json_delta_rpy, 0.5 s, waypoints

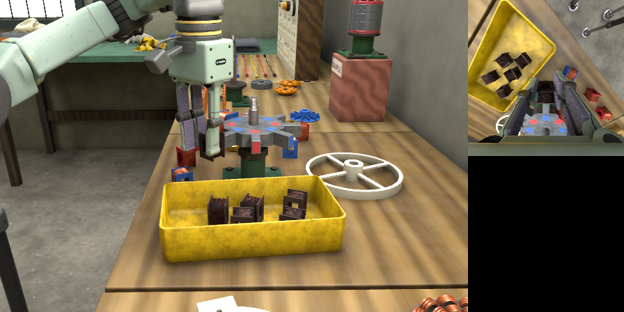R 589 32 115, 0 0 -100, -80 60 0, 29. Base. Camera 708 -534 328, -12 92 -38, 99 12 -1

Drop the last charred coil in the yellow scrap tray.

{"arm": {"position": {"x": 9.6, "y": -92.3, "z": -7.2}, "rotation": {"roll": -0.2, "pitch": 0.3, "yaw": 18.4}, "grip": 0.17}}
